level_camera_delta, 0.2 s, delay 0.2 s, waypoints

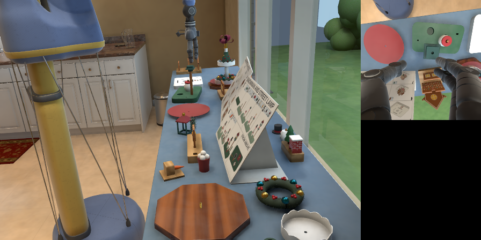R 48 302 1865, 0 100 3, 19 -3 98, 69, tips 0 -46 177, 15 45 178, -15 45 178. Base. Camera 570, -3 35 94, 100 8 0

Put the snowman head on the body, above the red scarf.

R528478446500498500501t500499500i500501500m500501500 B500500501
